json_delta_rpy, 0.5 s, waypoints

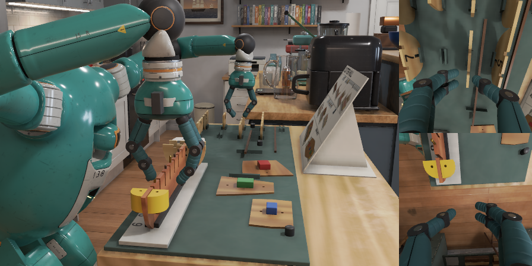R 435 -466 166, 2 1 -100, 100 0 2, 34, tips 0 -26 145, 12 25 146, -12 25 147. L 488 394 104, -6 -1 -100, 100 0 -6, 23, tips 0 21 145, 12 -20 147, -12 -20 147. Base. Camera 594 -1109 384, -16 96 -23, 99 16 0

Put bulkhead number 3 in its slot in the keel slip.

{"right": {"position": {"x": -0.1, "y": 0.0, "z": 0.0}, "thumb": {"thumb_x": 0.0, "thumb_y": -0.2, "thumb_z": 0.0}, "index": {"index_x": 0.0, "index_y": 0.6, "index_z": 0.0}, "middle": {"middle_x": 0.0, "middle_y": -0.1, "middle_z": 0.1}}, "left": {"position": {"x": 3.7, "y": -2.6, "z": -16.1}, "grip": 0.15, "thumb": {"thumb_x": 0.0, "thumb_y": -3.0, "thumb_z": -0.5}, "index": {"index_x": 0.0, "index_y": 3.0, "index_z": -0.5}, "middle": {"middle_x": 0.0, "middle_y": 3.5, "middle_z": -0.5}}, "base": {"forward": 0.0, "left": -0.2, "turn_left": 0.0}}
